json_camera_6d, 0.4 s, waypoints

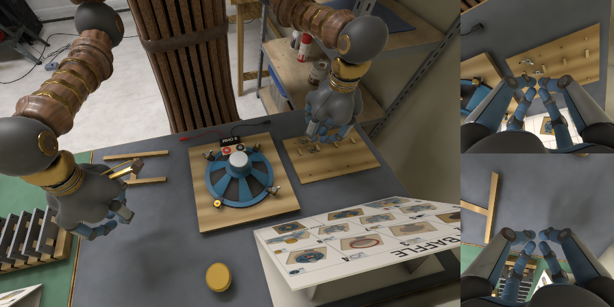R -276 150 537, 4 57 82, -31 79 -53, 17, tips 0 -18 179, 18 0 179, 0 18 179, -18 0 179. L 260 -56 654, 5 55 83, 79 -53 31, 12, tips 0 16 179, 16 0 179, 0 -16 179, -16 0 179. Base. Camera 621, -4 -56 -83
{"right": {"position": [-0.276, 0.150, 0.537], "rotation": [0.951, 0.232, -0.203, -0.306, 0.790, -0.531], "gripper": 0.017, "thumb": [0.000, -0.018, 0.179], "index": [0.018, 0.000, 0.179], "middle": [0.000, 0.018, 0.179], "ring": [-0.018, 0.000, 0.179]}, "left": {"position": [0.260, -0.056, 0.654], "rotation": [-0.611, -0.642, 0.463, 0.790, -0.530, 0.309], "gripper": 0.012, "thumb": [0.000, 0.016, 0.179], "index": [0.016, 0.000, 0.179], "middle": [0.000, -0.016, 0.179], "ring": [-0.016, 0.000, 0.179]}, "base": [0.000, 0.000, 0.000]}

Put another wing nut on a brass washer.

{"right": {"position": [-0.275, 0.150, 0.537], "rotation": [0.951, 0.233, -0.203, -0.307, 0.789, -0.533], "gripper": 0.017, "thumb": [0.000, -0.018, 0.179], "index": [0.018, 0.000, 0.179], "middle": [0.000, 0.019, 0.179], "ring": [-0.018, 0.000, 0.179]}, "left": {"position": [0.262, -0.055, 0.656], "rotation": [-0.625, -0.633, 0.457, 0.779, -0.541, 0.316], "gripper": 0.013, "thumb": [0.000, 0.016, 0.179], "index": [0.016, 0.000, 0.179], "middle": [0.000, -0.017, 0.179], "ring": [-0.017, 0.000, 0.179]}, "base": [0.000, 0.000, 0.000]}
